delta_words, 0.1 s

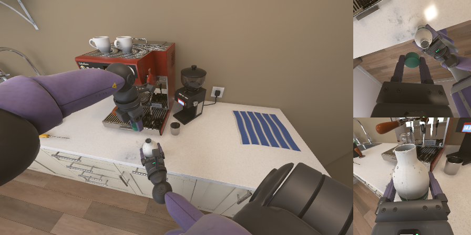R -111 435 287, -37 4 93, 93 0 37, 63. L -140 293 290, -3 100 8, 78 7 -62, 31. Camera 543, 0 67 75, 100 0 0

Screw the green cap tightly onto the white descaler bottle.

R down 1 tipaway 0 close 6 L right 31 down 21 near 10 tipnear 4 tipright 1 close 31
